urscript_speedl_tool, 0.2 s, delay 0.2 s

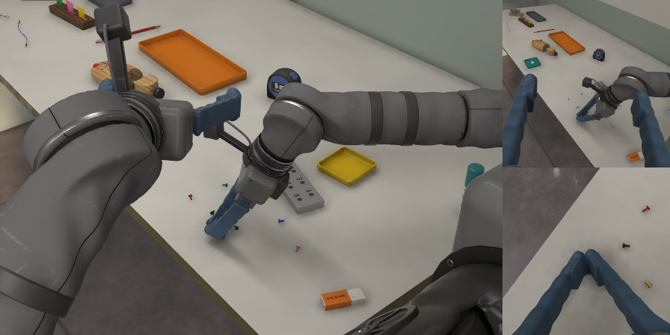R -78 706 796, -51 86 7, 14 0 99, 0. L -102 369 625, 9 36 93, 99 5 -12, 124. Camera 726, -2 59 80, 100 3 0

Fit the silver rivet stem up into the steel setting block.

speedl(in_tool([0.005, 0.000, 0.002, 0.00, 0.00, 0.00]), a=5) # right
rq_move(232) # right
speedl(in_tool([0.000, 0.000, 0.000, 0.00, 0.00, 0.00]), a=5) # left
rq_move(0) # left
